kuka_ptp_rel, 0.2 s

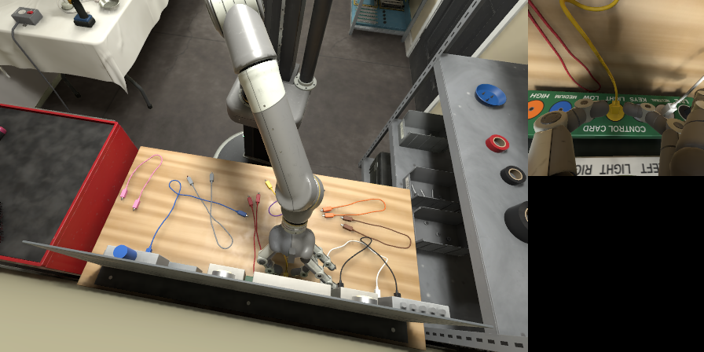R joints 3 27 38 107 -60 35 -41, 647 271 913, 48 12 -87, -18 98 4, 21, tips 0 -23 158, 30 125 157, 0 21 160, -30 124 158. Torso joints 645. Base. Camera 760 216 1666, -45 -11 -89, -30 95 3

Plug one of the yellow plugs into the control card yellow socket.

PTP_REL {A1 0.34, A2 -4.41, A3 0.60, A4 3.22, A5 1.81, A6 1.08, A7 2.31}
GRIP(20.3)
SET_ring({ring_x 0.0, ring_y -1.8, ring_z 1.7})
